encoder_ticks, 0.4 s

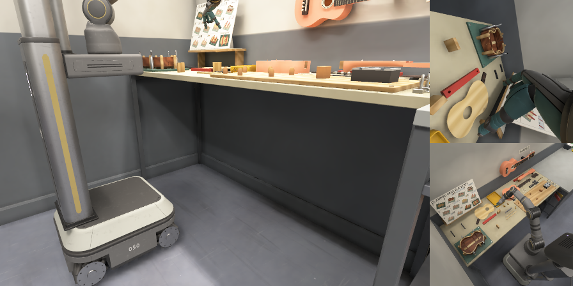R joints 25 34 6 74 48 72 -139, 581 -44 1018, 48 9 -87, -8 99 6, 61, tips 12 -11 103, 13 89 104, 5 36 63. Torso joints 527. Base. Camera -269 -1127 877, 59 74 -32, 78 -62 -1
2328,2437,2122,2892,2591,2865,467,61,12,-11,103,13,89,104,5,36,63,527,0,0,2048

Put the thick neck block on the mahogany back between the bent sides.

2296,2471,2065,2873,2583,2887,405,61,13,-11,103,13,89,103,5,36,63,527,0,0,2048
